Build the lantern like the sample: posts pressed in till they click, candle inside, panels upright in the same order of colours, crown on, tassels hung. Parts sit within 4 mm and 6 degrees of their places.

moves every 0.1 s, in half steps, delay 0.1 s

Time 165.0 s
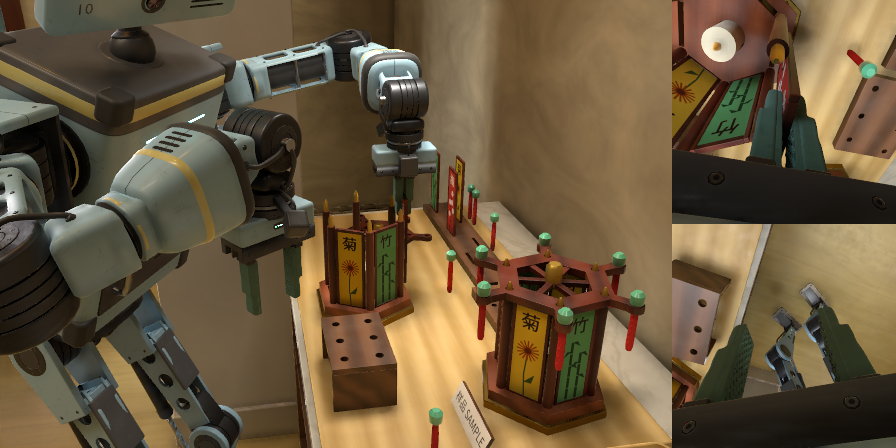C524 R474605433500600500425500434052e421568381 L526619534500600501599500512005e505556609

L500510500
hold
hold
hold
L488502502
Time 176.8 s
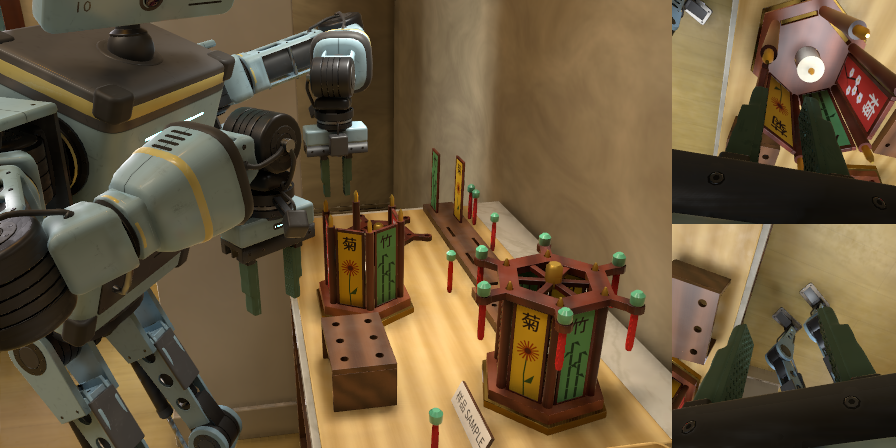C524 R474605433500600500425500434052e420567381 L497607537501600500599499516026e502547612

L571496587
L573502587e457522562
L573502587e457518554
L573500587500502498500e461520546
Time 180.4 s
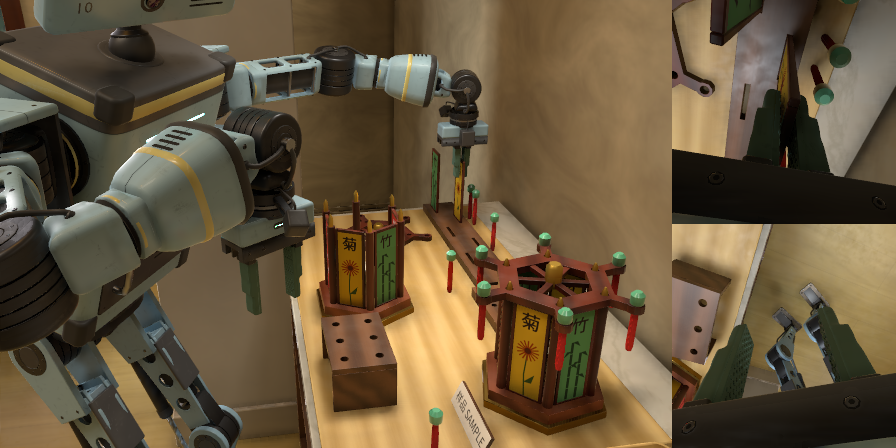C524 R474605433500600500425500434052e420567381 L572633625500600500599500512006e495567626

L500496500
L500468498500498500500
L496438494500492500500
L480424476500482500500
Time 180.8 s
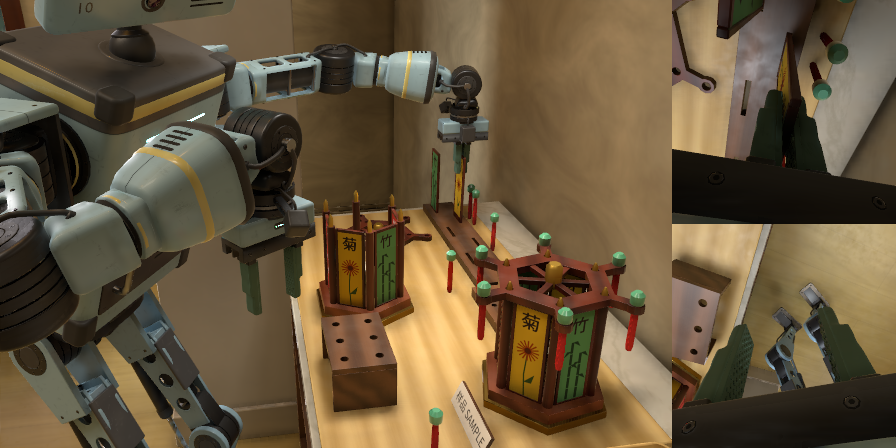C524 R474605433500600500425500434052e420567381 L572628624500600500599500513005e495566627

L465426454500474500500e472468532
L451444433500470500500e464474536
L443462421500468500500e468484532
L439474415500468502500
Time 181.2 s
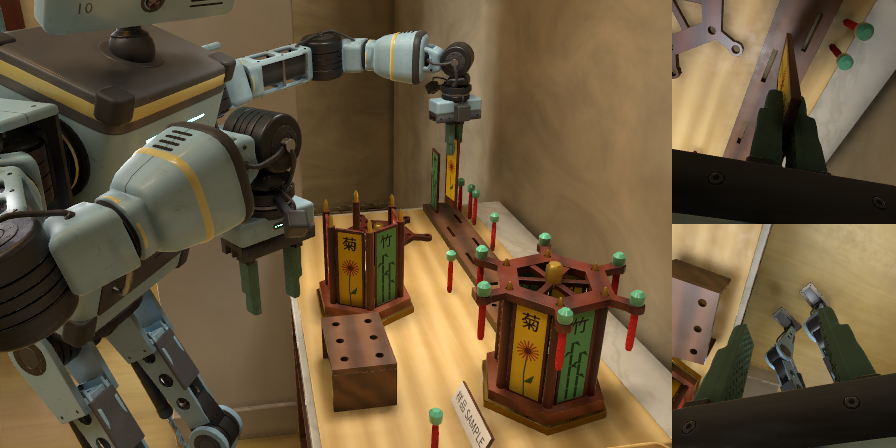C524 R474605433500600500425500434052e421567381 L563614614501600501595499532005e489560633

L437484411498468502500
L437490411498468502500
L435494411500468502500
L435496411500468502500
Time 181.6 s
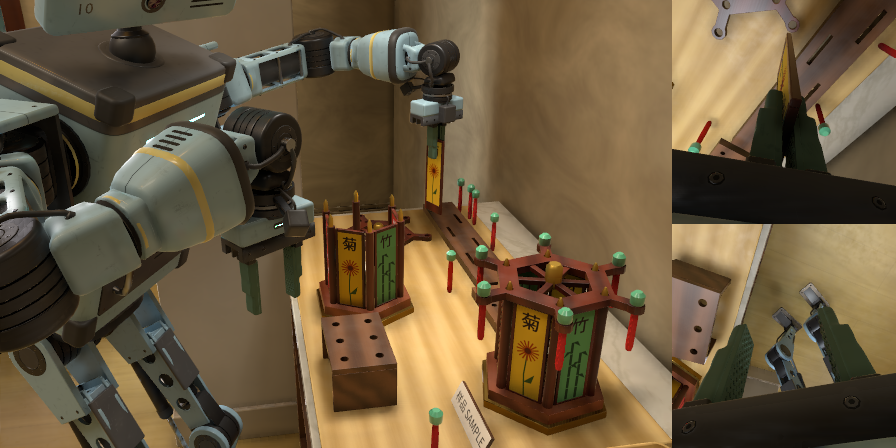C524 R474605433500600500425500434052e421567381 L550611595500600500585500553005e485559637

L435500411500468500500
L437502411498468500500e510490490
L435504411498468502500e514486486
L437504411500466502500
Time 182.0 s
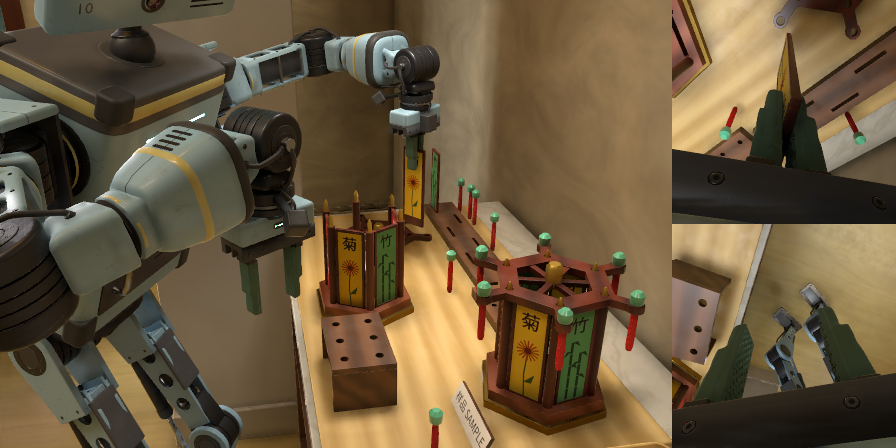C524 R474605433500600500425500434052e421567381 L536611577501600500570499572005e485558637

L437506411500466500500
L437508413500468500500
L439514417500470502500
L449524431500472502500e530490464
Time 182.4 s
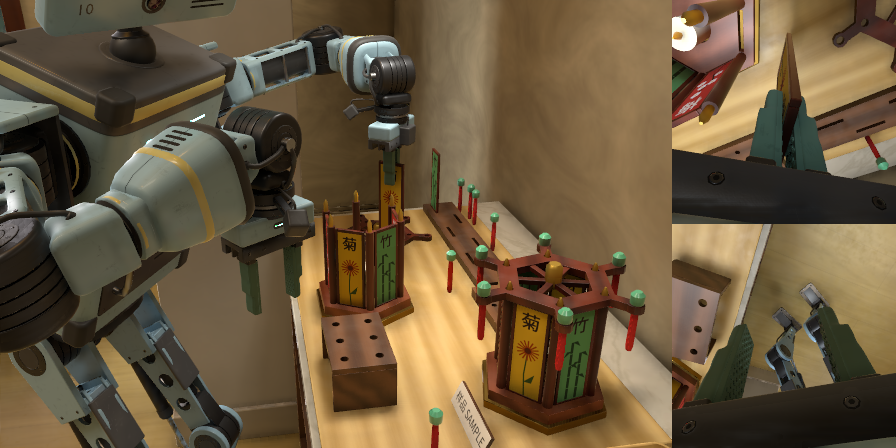C524 R474605433500600500425500434052e421567381 L522612558500600501551499586005e491556631

L465532450498478500500
L482538474498488500500
L494540494500496500500
L500528500
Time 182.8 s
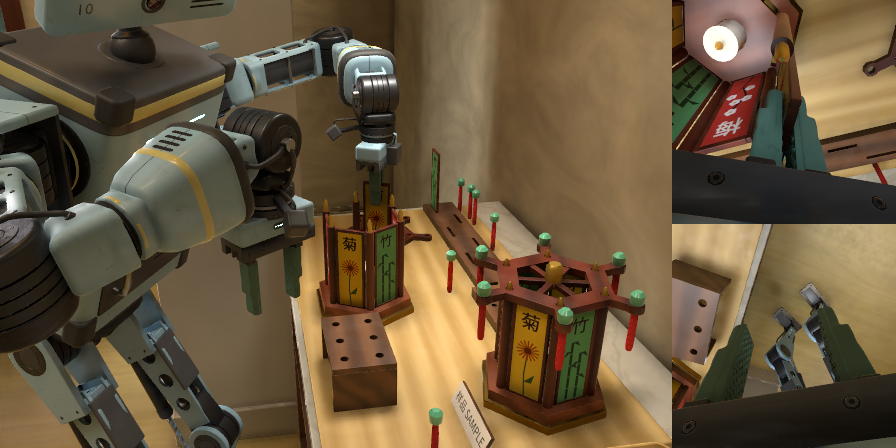C524 R474605433500600500425500434052e421567381 L515619549500600500539500592005e496556624

hold
L500500500
hold
L498500500
L494502492
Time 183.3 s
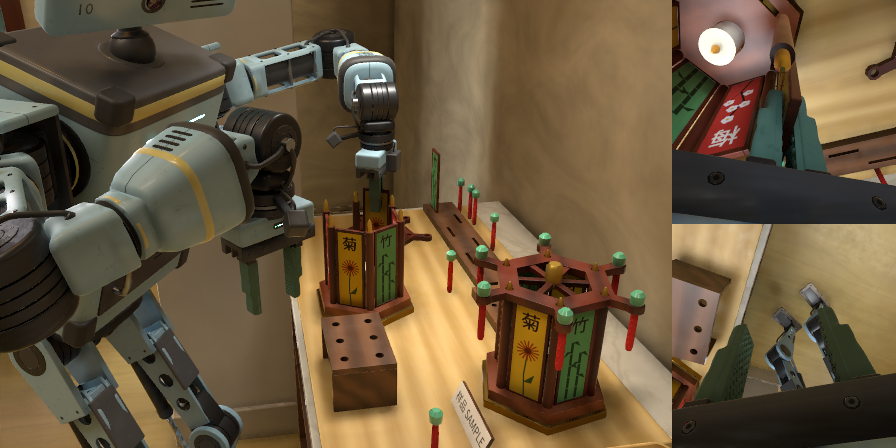C524 R474605433500600500425500434052e421567381 L515622549500600500539500592005e497557624

L490506484500498500500
L494510488
L498512496
L500512500
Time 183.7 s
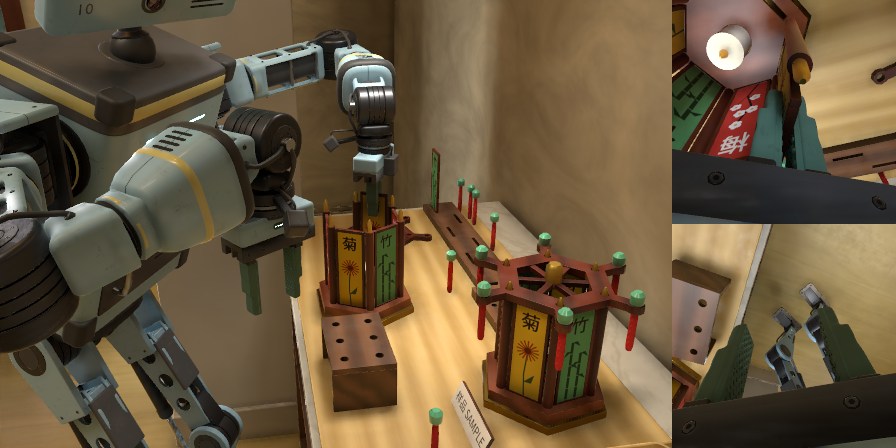C524 R474605433500600500425500434052e421567381 L514623547500600500538500592005e498557622

L500516500
L500526500500504500500
L500532500500508500500
L500522500
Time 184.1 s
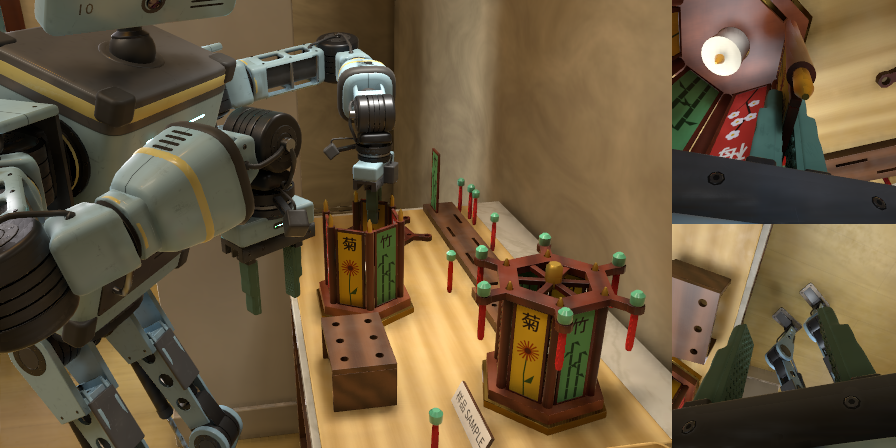C524 R474605433500600500425500434052e421567381 L514628547500600500540500592005e498559622

hold
L500504502500502500500
hold
hold
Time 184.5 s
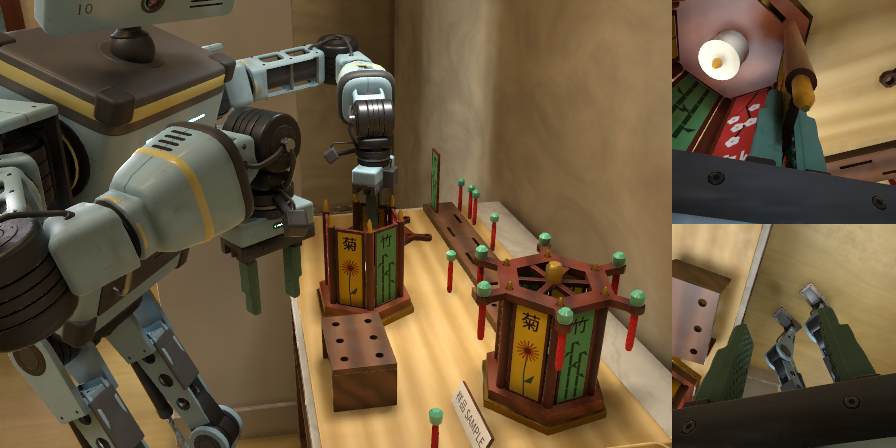C524 R474605433500600500425500434052e421567381 L514629547501600500542500591005e498560622

L500504500500502502510
L500504500500502502505
hold
hold
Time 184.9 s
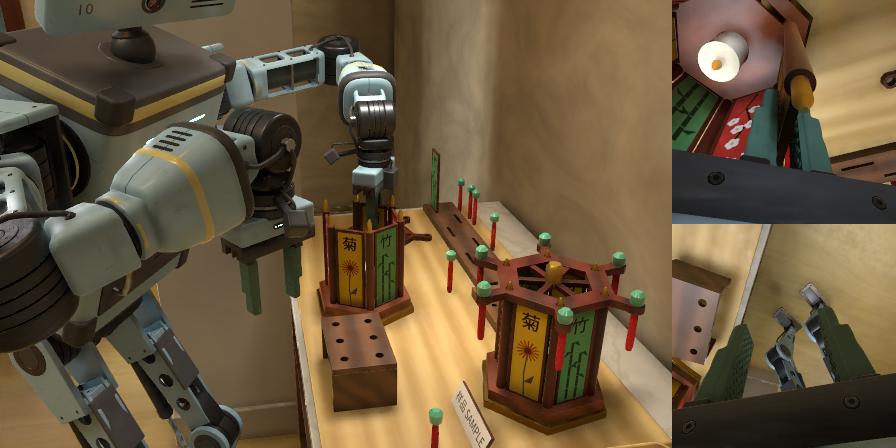C524 R474605433500600500425500434052e421567381 L514630547500600500542500591010e498560622

L500496500
L500480500
L500460500e496480502
L500442500e494470502
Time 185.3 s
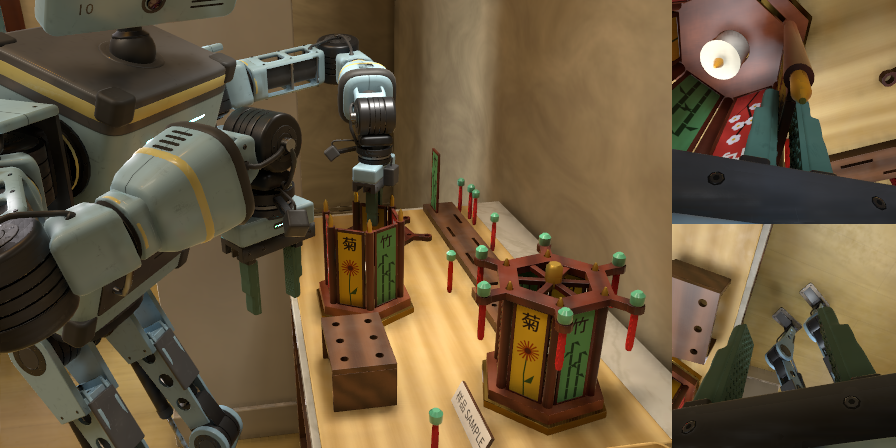C524 R474605433500600500425500434052e421567381 L514627547500600500542500591010e498560622

L502432500500500500516
L506434506500504500500
L512444520500508500500
L529458546500516500500
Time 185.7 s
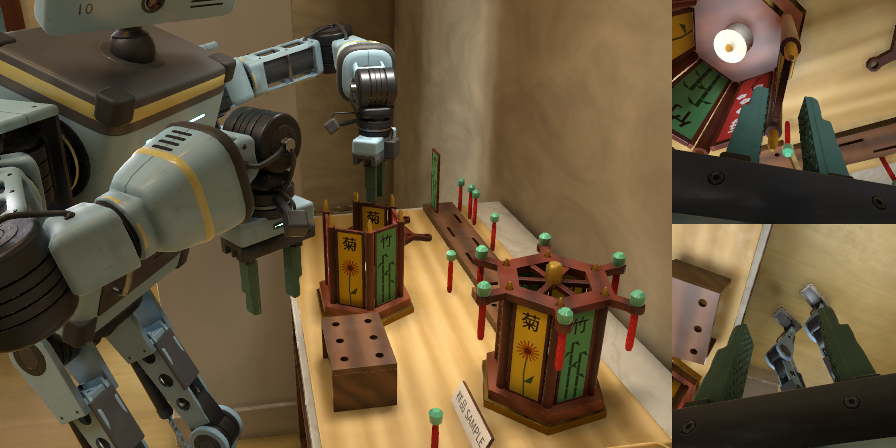C524 R474605433500600500425500434052e421567381 L515613548500600500544500590026e497554623

L547472573500524500500
L557484587500528500500
L559492591500528500500e464510542
L559498591500528500500
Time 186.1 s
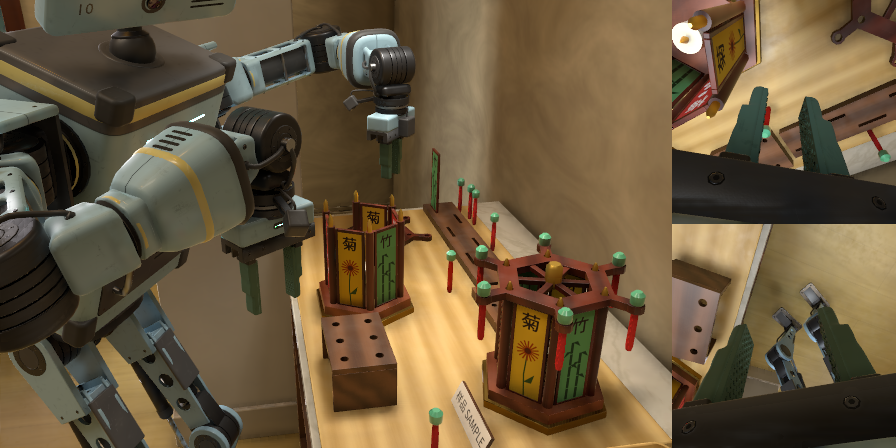C524 R474605434500600500425500434052e421567381 L525608564500600500559500581026e490555631

L559498589500528500500
L555500591500530500500
L553500593500530498500
L549502597502528498500
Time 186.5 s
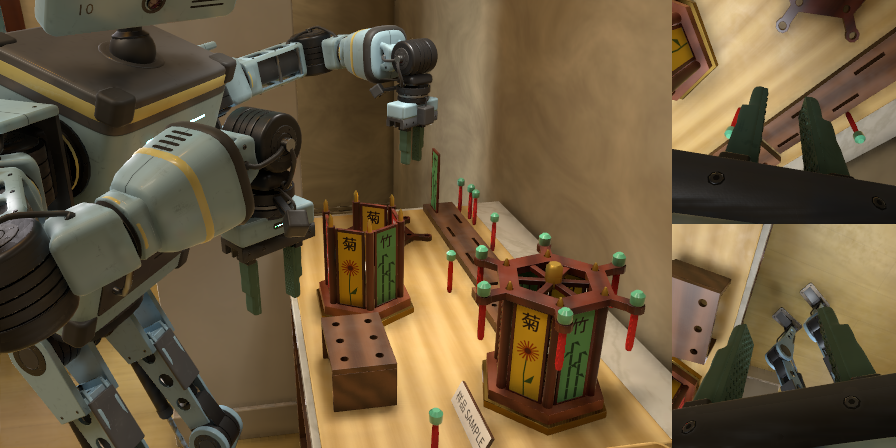C524 R474605433500600500425500434052e421567381 L537607583500600499575501566026e484558638

L545502597502528500500
L543500599500528500500
L539500598500528500500e488502510
L535502600500530498500e490498508
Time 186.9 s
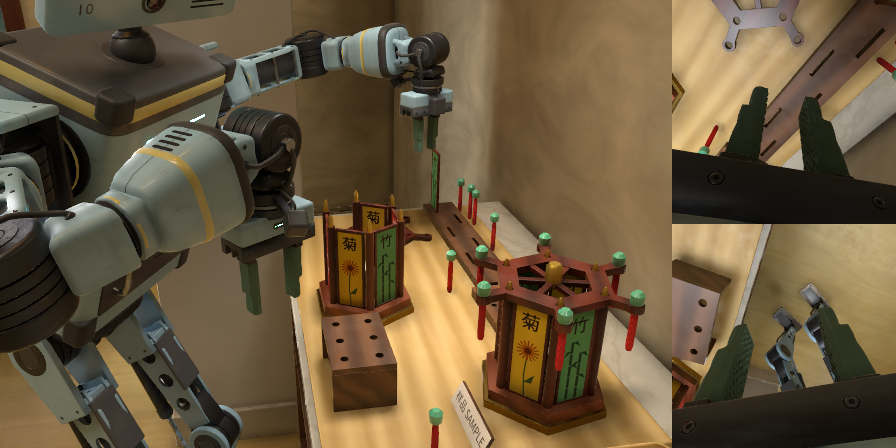C524 R474605433500600500425500434052e421567381 L547607604499600499587501550026e480561641

L533502600500530498500
L531506602502528498500
L531512602502528500500
L531524596500528500500
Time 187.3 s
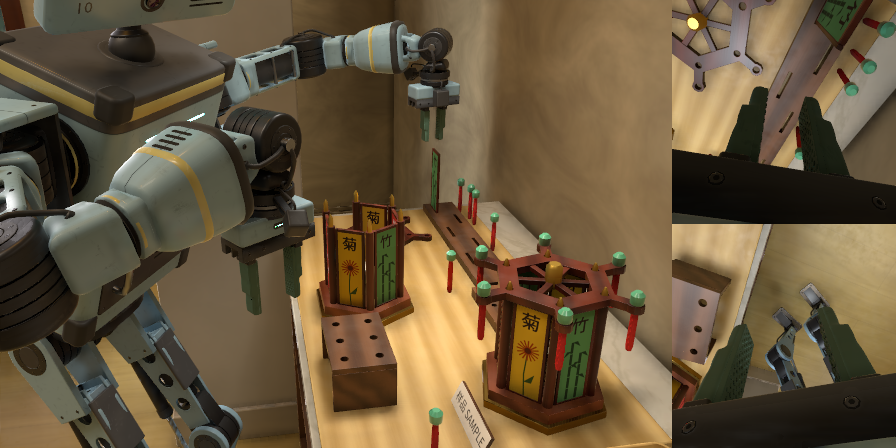C524 R474605433500600500425500434052e420567381 L554608626500600500595500531026e479561642

L527534586500526498500
L519540558502522498500
L510540528502514500500
L504526508
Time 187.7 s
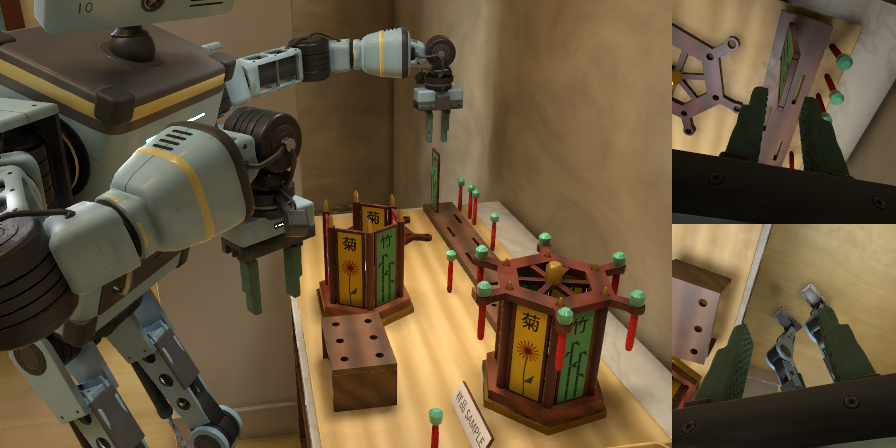C524 R474605434500600500425500434052e420567381 L559616641500600500599500514026e482562640

L502510500500502498500
hold
hold
L500530500
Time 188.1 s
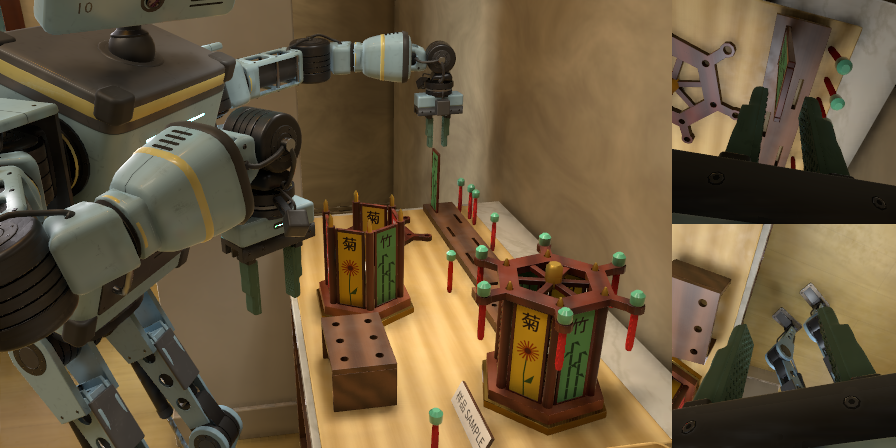C524 R474605433500600500425500434052e420567381 L560618642500600500599500512026e482563640

L498558502
L498570502
L500562502
L500538500
